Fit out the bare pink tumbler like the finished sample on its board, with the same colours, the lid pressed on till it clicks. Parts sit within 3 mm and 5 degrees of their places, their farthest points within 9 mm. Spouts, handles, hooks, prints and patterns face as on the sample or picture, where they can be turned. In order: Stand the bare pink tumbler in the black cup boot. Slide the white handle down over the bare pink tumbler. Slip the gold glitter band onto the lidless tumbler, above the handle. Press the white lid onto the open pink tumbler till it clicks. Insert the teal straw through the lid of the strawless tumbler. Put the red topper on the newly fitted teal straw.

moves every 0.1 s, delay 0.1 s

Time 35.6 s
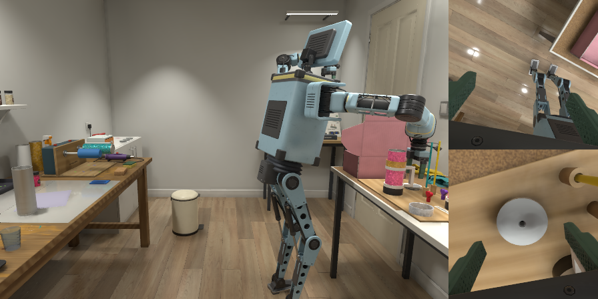C511 R736607609498600500498500400096e690519557 L675490773501600500526500403110e600449785

R500518500
hold
R500500500
hold
R500501500
R500506500
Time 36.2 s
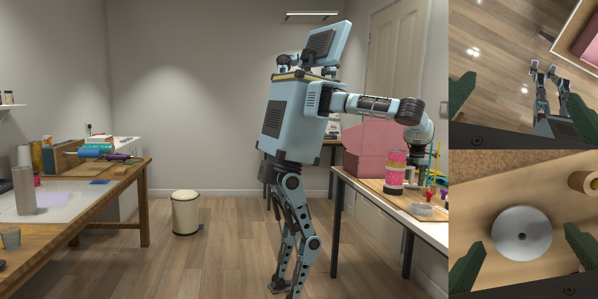C511 R736612609500600500500500400096e690521557 L675490773501600500526500403110e600450785

R499512501
R499514501
R499513501
R500508500
R500504499
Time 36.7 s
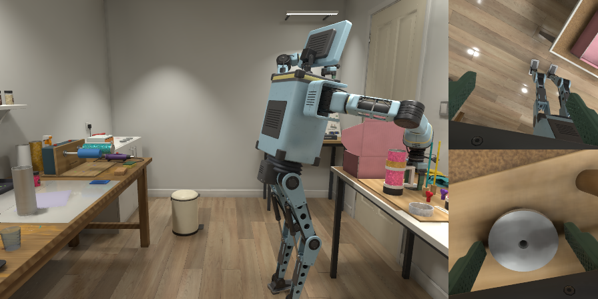C511 R735618610500600500500500400096e691524559 L675490773501600500526500403110e601450785

hold
hold
R500500500500500500470
hold
hold
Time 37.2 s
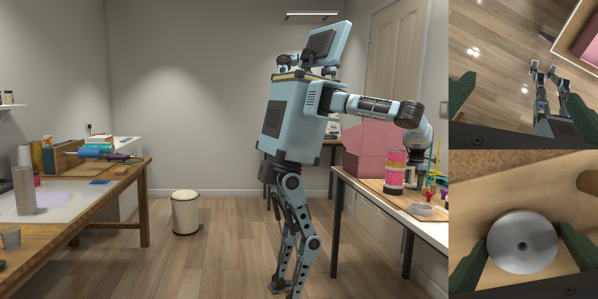C511 R735618609500600500500500400077e691524559 L675490773501600500526500403110e600449785

hold
hold
hold
R499486501
R499471501
R499457500
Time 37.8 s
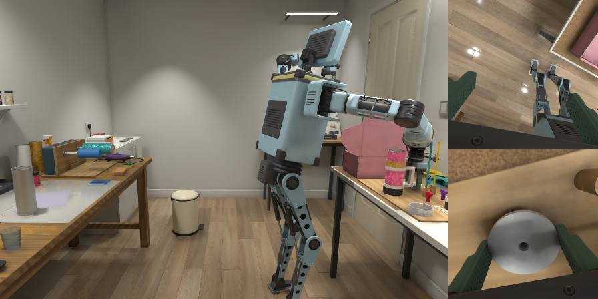C511 R735612610500600500500500400077e690521557 L675490773501600500526500403110e600450785

R497451499e493477488
R496447498
R494446497
R491447496
R488448495
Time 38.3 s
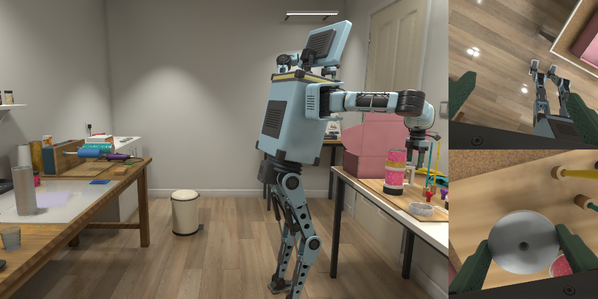C511 R733584608500600500500500400077e684510550 L675490773501600500526500403110e601450785

R483451492
R478453488
R469463483
R461473480
R456483477
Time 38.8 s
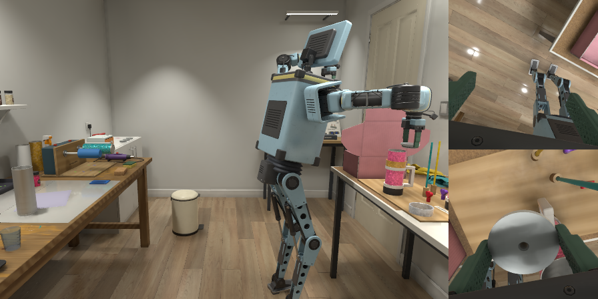C511 R718561600501600500500500400077e671506539 L675490774501600500526500403110e601450785

R456491477501500501500
R464499481
R475504486
R487505493
hold
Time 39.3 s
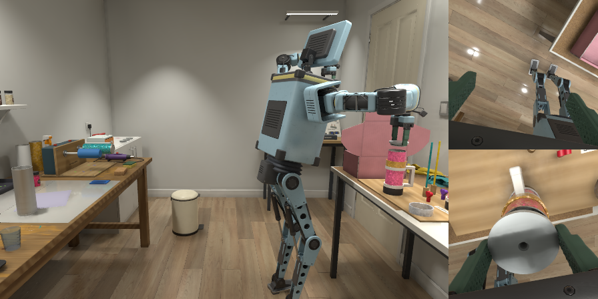C511 R702560591500600501500501400077e654510530 L675490773501600500526500403110e601450785

hold
hold
R500507500
R501514500
R501515500
